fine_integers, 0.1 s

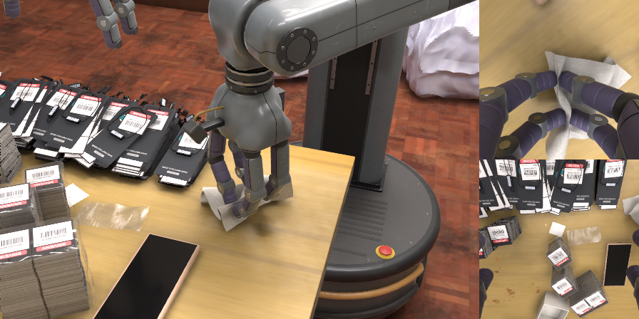R 694 -300 260, 0 0 -100, 0 100 0, 151, tips 22 -87 176, 22 87 176, -22 87 176, -22 -87 176. L 693 -45 34, 0 0 -100, -60 -80 0, 0, tips 22 7 176, 22 -11 176, -22 1 173, -22 19 173. Camera 1292 136 547, -77 -25 -58, -31 95 0
69439,-30040,25962,-1,-31400,-4,15130,2211,-8740,17601,2211,8719,17607,-2211,8719,17607,-2211,-8719,17607,69349,-4506,3354,-29818,9840,-34,0,2208,740,17633,2211,-1066,17644,-2211,58,17295,-2211,1882,17325

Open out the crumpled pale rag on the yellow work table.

69348,-30008,26052,0,-31412,1,15130,2211,-8739,17601,2211,8718,17607,-2211,8718,17607,-2211,-8718,17607,68180,-4505,7942,-29116,11753,45,44,2209,-2683,15479,2211,3733,14368,-2211,3667,14595,-2211,-2040,15207
